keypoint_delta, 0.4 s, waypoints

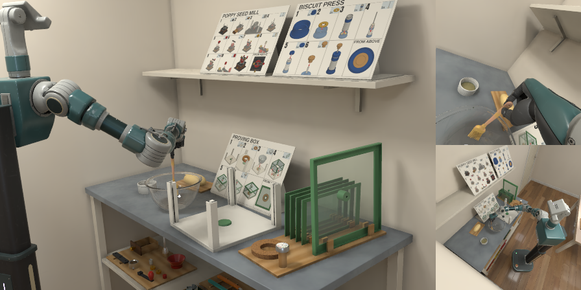R -229 493 1944, -8 95 29, -9 -30 95, 0, tips 16 39 124, 17 54 126, 7 45 63, -10 43 56, -22 41 51. Base. Camera 710, -1 23 97, 100 5 0

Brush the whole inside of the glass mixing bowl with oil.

R506481430493475568493458569t502510497i502488495m500500500r500499500l501499501 B500500500
